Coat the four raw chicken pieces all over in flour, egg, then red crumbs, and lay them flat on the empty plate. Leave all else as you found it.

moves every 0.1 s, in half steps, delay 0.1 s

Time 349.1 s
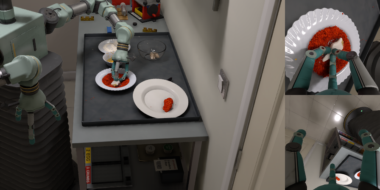C536 R410721505500600500495500600142t500418647i571541647m429541647e345677483 L475770656485583446477444420003t500506646i512494646m492496645e442702742

L496492499
L496482501
L498460501508502497500
L498438501519500494500
L498432501540502489500
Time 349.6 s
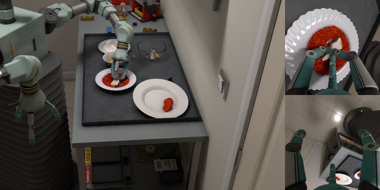C536 R410721505500600500495500600142t500418647i571541647m429541647e345677483 L475768656485583447477444420003t500506646i512494646m492496645e442702742

L497442503564500483500
L499460504585500476500
L504476505598498471500
L506486504607498468500e635494349
L503490503611498467500e636464321
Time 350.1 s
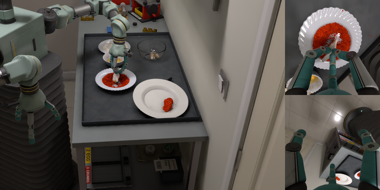C536 R410720505500600500495500600142t500418647i571541647m429541647e345677483 L475759658495599486471485405003t500506646i512494646m492496645e454703733

L501492504613498466500
L499494504613500464500
L500498506605500467500
L499504503588500473500e553448299
L498512494564500478500
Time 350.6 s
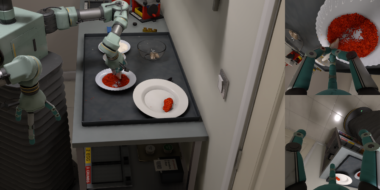C536 R410721505500600500495500600142t500418647i571541647m429541647e345677483 L476759661516580557477559423003t500506646i512494646m492496645e477694695

L494526481e516496377
L490538470511500496500e507518422
L487542462489500504500e504524467
L487536462475500508500e501522497
L490524470471500508500t500497501i499501501m502501501e499514515
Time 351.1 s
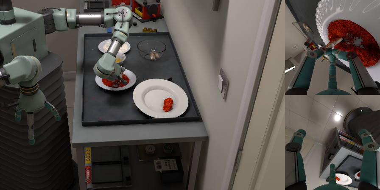C536 R410721505500600500495500600142t500418647i571541647m429541647e345677483 L475764657522561576483579441001t500506645i509494645m492495645e481692671

L492514482e500510519
Lt500496501i498502501m503502501e499510511
Lt500495499i496503500m505503499
Lt500495499m506504499
Li495504499m507505498
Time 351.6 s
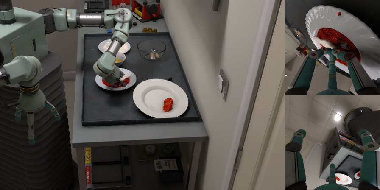C536 R410721505500600500495500600142t500418647i571541647m429541647e345677483 L474767653520571568481571432000t500505648i509494647m492495648e481694673

Lt500499498i497502498m504503497
Lt500499498i498502499m504503498
Li497502499
Lt500495497i494504497m507504496
hold
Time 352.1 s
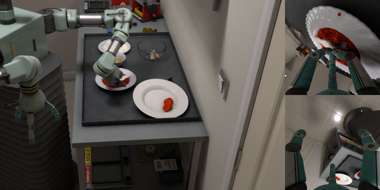C536 R410721505500600500495500600142t500418647i571541647m429541647e345677483 L474767653520571568481571432000t500506648i508495648m493496649e481694673

Lm507504496
hold
hold
Lt500496497
Lm507503496
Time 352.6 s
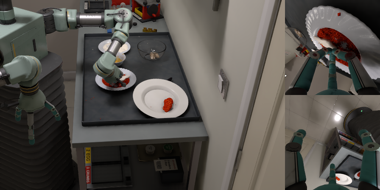C536 R410721505500600500495500600142t500418647i571541647m429541647e345677483 L474767653520571568481571432000t500506647i507496648m493496648e481694673

hold
hold
hold
hold
hold
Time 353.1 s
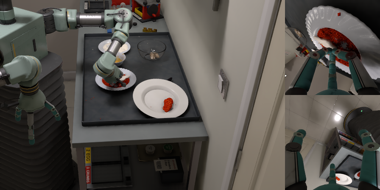C536 R410721505500600500495500600142t500418647i571541647m429541647e345677483 L474767653520571568481571432000t500507647i507496647m493496648e481694673

Lm506503497
Lt500496498i495502497
Lm506502497
hold
hold
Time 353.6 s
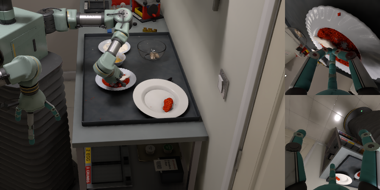C536 R410721505500600500495500600142t500418647i571541647m429541647e345677483 L474767653520571568481571432000t500507647i507496647m493496648e481694673

hold
hold
hold
hold
Lt500497498
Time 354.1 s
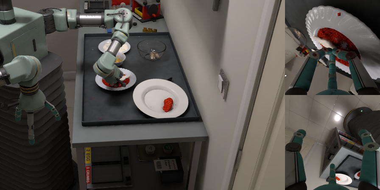C536 R410721505500600500495500600142t500418647i571541647m429541647e345677483 L474767653520571568481571432000t500506647i507496647m493496648e481694673

hold
hold
Lm505502497
hold
hold
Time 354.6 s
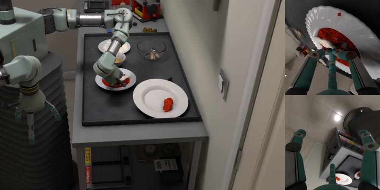C536 R410721505500600500495500600142t500418647i571541647m429541647e345677483 L474767653520571568481571432000t500507647i507496647m493496648e481694673

hold
Lt500497498
hold
hold
Lm505501497
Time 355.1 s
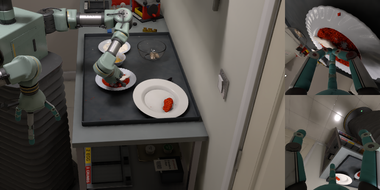C536 R410721505500600500495500600142t500418647i571541647m429541647e345677483 L474767653520571568481571432000t500507646i507496647m493496647e481694673

hold
hold
hold
hold
hold
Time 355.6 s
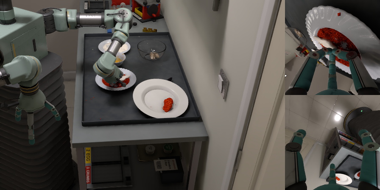C536 R410721505500600500495500600142t500418647i571541647m429541647e345677483 L474767653520571568481571432000t500507646i507496647m493496647e481694673

hold
hold
hold
L499490503
L499478503498500501500t500500498i498500498m503500498
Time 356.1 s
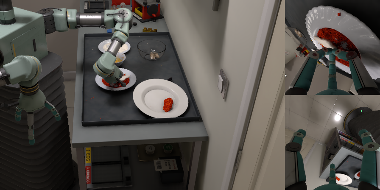C536 R410721505500600500495500600142t500418647i571541647m429541647e345677483 L474767653520571568481571432000t500507646i507496647m493496647e481694673

L501458508488500502500t500510500i506495500m493495500e495454529
L501444515475500506500t500524500i518489500m481488500e488444565
L503450527450500515500t500529501i524486501m475485501
L506468538429500522500
L510484547412500525500t500510500i511494500m489494500
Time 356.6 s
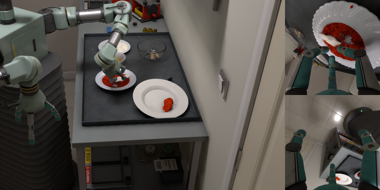C536 R410721505500600500495500600142t500418647i571541647m429541647e345677483 L474760654518579559479562424035t500528646i521487647m479486647e479687683

L511492551408500527500t500502500
L508492544420498520500
L507494534440498516500m500501500
L504494518465498508500t500499500
L503496508482500504500
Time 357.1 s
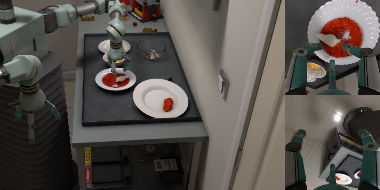C536 R410720506500600500495500600142t500418647i571541647m429541647e345677483 L475759661502600508473508404058t500537646i531481647m468481647e461694725

Lt500499500i500501500
hold
Lm501501500
L496498501
hold
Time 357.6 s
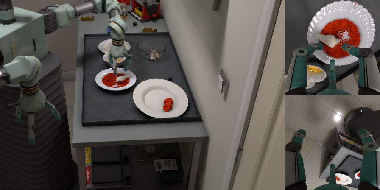C536 R410721505500600500495500600142t500418647i571541647m429541647e345677483 L476759661500600500473500404057t500536646i532482647m468482647e457695729

hold
L496498501
hold
hold
hold
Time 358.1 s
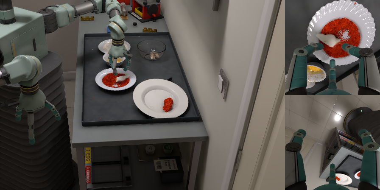C536 R410721505500600500495500600142t500418647i571541647m429541647e345677483 L476759662500600500473500404056t500536646i532482647m469482647e457695729

hold
hold
hold
L498498501
hold
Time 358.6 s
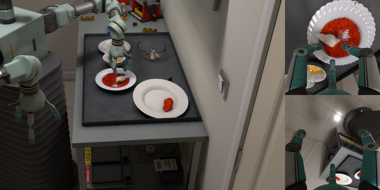C536 R410721505500600500495500600142t500418647i571541647m429541647e345677483 L476759662500600500473500404056t500536646i532482647m469482647e457695729

hold
hold
hold
hold
hold
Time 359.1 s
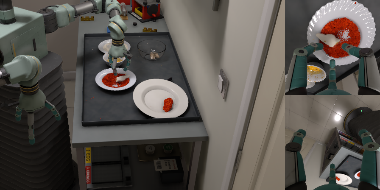C536 R410721505500600500495500600142t500418647i571541647m429541647e345677483 L476759662500600500473500404056t500536646i532482647m469482647e457695729

hold
hold
hold
hold
hold
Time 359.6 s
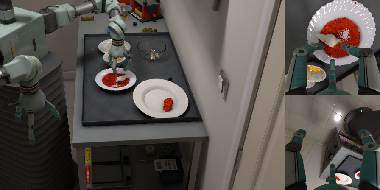C536 R410721505500600500495500600142t500418647i571541647m429541647e345677483 L476759662500600500473500404056t500536646i532482647m469482647e457695729

hold
hold
hold
hold
hold
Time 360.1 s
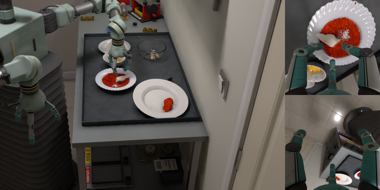C536 R410721505500600500495500600142t500418647i571541647m429541647e345677483 L476759662500600500473500404056t500536646i532482647m469482647e457695729

hold
hold
hold
hold
hold
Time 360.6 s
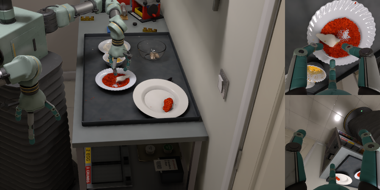C536 R410721505500600500495500600142t500418647i571541647m429541647e345677483 L476759662500600500473500404056t500536646i532482647m469482647e457695729

hold
hold
hold
hold
hold
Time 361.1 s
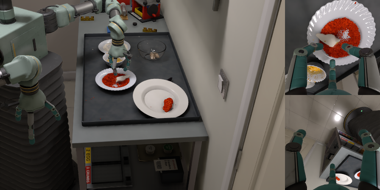C536 R410721505500600500495500600142t500418647i571541647m429541647e345677483 L476759662500600500473500404056t500536646i532482647m469482647e457695729

hold
hold
hold
hold
hold
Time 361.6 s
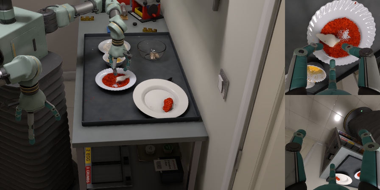C536 R410721505500600500495500600142t500418647i571541647m429541647e345677483 L476759662500600500473500404056t500536646i532482647m469482647e457695729

hold
hold
L502498499504486505500i499501500m502501500
L506500498508470512500t500497500i496502499m505503499
L513504496515444525500i497501500m502501500
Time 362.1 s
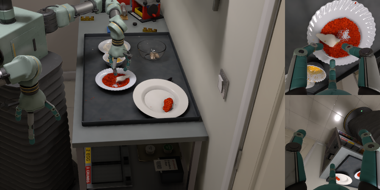C536 R410721505500600500495500600142t500418647i571541647m429541647e345677483 L476759662500600500474500403056t500536646i531482647m469482647e457695729

L519506494520422535500i496502499m504502499
L523508494524404540500t500500501i500500501m499500500
L525508494527398544500t500499500i501500500
L524510496527396544500i501500500
L522510497527402542500
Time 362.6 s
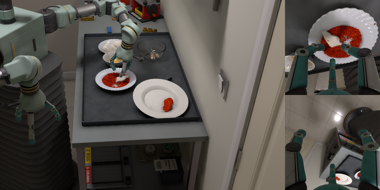C536 R410721505500600500495500600142t500418647i571541647m429541647e345677483 L479761661475596507524513404049t500534647i528484647m472484646e464696720

L516518497522422533500
L512526498514448523500
L504530499508472512500
L500528500t500496500i497502500m504502500
L498522501498496501500t500495500i496502500
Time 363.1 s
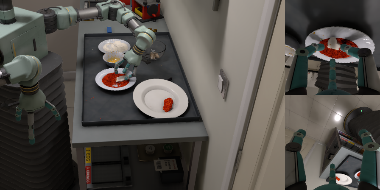C536 R410721505500600500495500600142t500418647i571541647m429541647e345677483 L482765660452587501562535430049t500533647i529484646m472484646e468701715

L499514503495498497500t500495500i496502500m504502500
L499510503492500496500t500495500i496502500m504502500
L497506503492500496500t500495500i496502500m504502500
L496506501491500497500t500495500i496502500m504502500
L497506503491500499500t500495500i497502500m504502500
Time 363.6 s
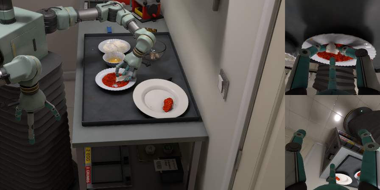C536 R410721505500600500495500600142t500418647i571541647m429541647e345677483 L482768660452588498563533430036t500525647i523486646m477487647e467703716

L499508503491500499500t500495500i497503500m504502500
L499508503493500498500t500495500i497503500m504502500
Lt500495500i498504501m504502500
Lt500494500i499505501m504502500
Lt500494499i499505500m504503500
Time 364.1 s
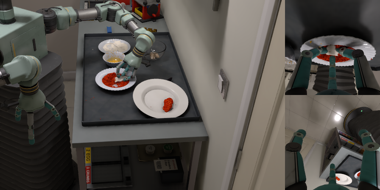C536 R410721505500600500495500600142t500418647i571541647m429541647e345677483 L482769660453588494564529429024t500519647i515486646m483490647e466704718

Lt500493499i498506500m504503500
Lt500493499i497507500m504503500
Lt500493499m505502500
Lt500498499i501505499m505502500
L497502503m505503500
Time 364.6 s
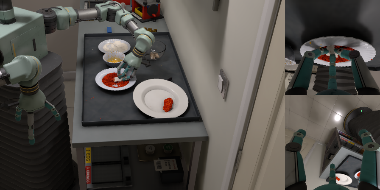C536 R410721505500600500495500600142t500418647i571541647m429541647e345677483 L482770660453588493564528429013t500513648i513487648m488494647e466704718

Lm505503500
Lm506503499
Lm506503499
Lm507504499
Lm507504499
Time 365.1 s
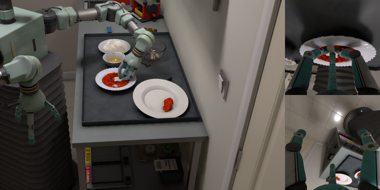C536 R410721505500600500495500600142t500418647i571541647m429541647e345677483 L482770660453588493564528428011t500515648i513488647m493496648e466704718

Lt500495498i498506499m505503497
Lt500493497i497506498m506503495
hold
Lt500494498
Lm505503497
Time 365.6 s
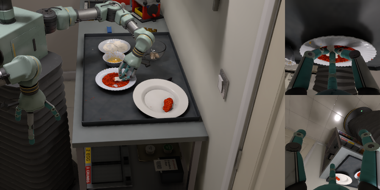C536 R410721505500600500495500600142t500418647i571541647m429541647e345677483 L482770660453588493564528428008t500514647i512489647m495497647e466704718

hold
hold
hold
L498492501
L498478501499500498500
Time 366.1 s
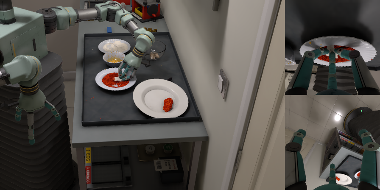C536 R410721505500600500495500600142t500418647i571541647m429541647e345677483 L482770660453588493564528428008t500514648i512489646m495497647e465704718

L496456501504496492500
L492440503512490485500
L487438504530476469500
L482448504545464453500
L478466503557454439500
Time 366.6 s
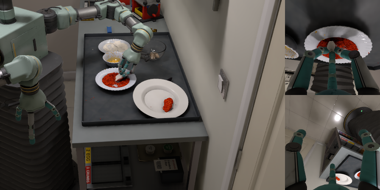C536 R411721505500600500495500600142t500418647i571541647m429541647e345677483 L482762661460591496569528433006t500513647i513490647m498498646e464700720

L478480503562450433500
L477492501565448430500
L479496501564446428500
L479498501564446428500e560454378
L481500500564446428500e564436350
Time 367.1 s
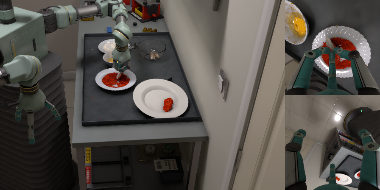C536 R410721505500600500495500600142t500418647i571541647m429541647e345677483 L479759662499595530595511470002t500511647i512492646m499498645e468695714

L482500502564448428500e558428322
L485498505556456439500t500495500i498502501m501502501e543442332
L491496505537472458500m498500501
Lt500494500i497502501
L497498505t500494499i495503500
